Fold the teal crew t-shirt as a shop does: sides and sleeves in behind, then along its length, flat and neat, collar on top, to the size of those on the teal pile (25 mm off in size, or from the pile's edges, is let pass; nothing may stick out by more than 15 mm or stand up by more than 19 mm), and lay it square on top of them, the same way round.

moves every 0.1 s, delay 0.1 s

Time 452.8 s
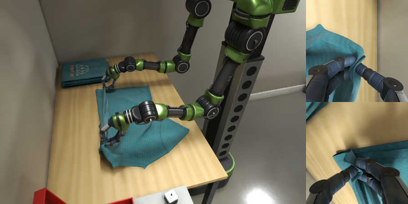C539 R422710549454586481588546495000t500494644i512504647m488504645e547679579 L451684412439575474424436494000t500503644i512490646m488490646e572676465

L518518503502500496500
L520517503501500496500
L521516504501500497500
L522516504501500497500
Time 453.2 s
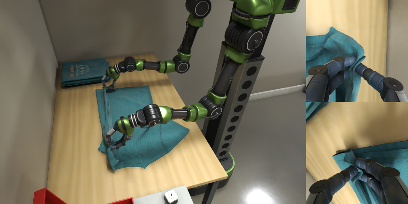C539 R422710549454586481588546495000t500494644i512504647m488504645e547679579 L458691413443578475420440492000t500503644i512490646m488490646e578678467

L522516505502500497500
L521516505502500496500
L520515505502500496500
L520515505501500496500
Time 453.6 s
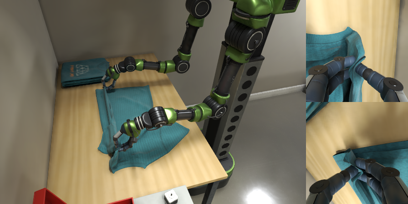C539 R422710549454586481588546495000t500494644i512504647m488504645e547679579 L464696415446581477418443491000t500503644i512490646m488490646e583679469

L521515505501500497500
L521515506501500497500
L521514506501500497500
L521514506502500496500
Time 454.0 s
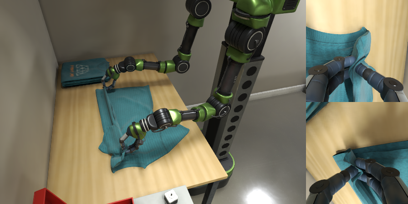C539 R422710549454586481588546495000t500494644i512504647m488504645e547679579 L472703417450584478416447490000t500503644i512490646m488490646e589680473

L520513505
L519511505501500497500
L516509505501500498500
L514507504501500498500
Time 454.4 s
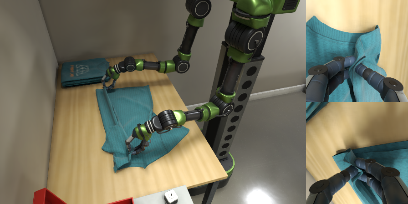C539 R422710549454586481588546495000t500494644i512504647m488504645e547679579 L478707418453586479414450489000t500503644i512490646m488490646e593681475

L510505503
L507503502
L504501501500500499500
hold
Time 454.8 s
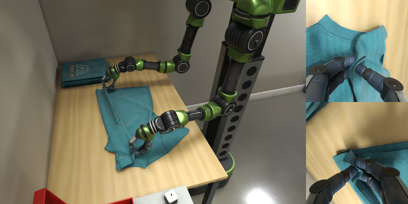C539 R422710549454586481588546495000t500494644i512504647m488504645e547679579 L482709419454586480413451489000t500503644i512490646m488490646e596681477

hold
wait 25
L501500501
L501501502t500479486i500519490m500519490
L501502502501500499500t500500497i500502497m500503497
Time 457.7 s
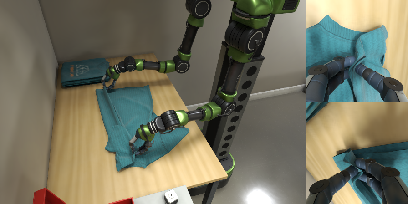C539 R422710549454586481588546495000t500494644i512505647m488504645e547679579 L482709419454587480413452489000t500503644i512490646m488490646e596681477

L501502502t500519501i500488500m500488500
L501501502501500499500t500523503i500485501m500485501
L502500502t500523502i500484501m500484501
L503500502500500499500t500511501i500492501m500492501
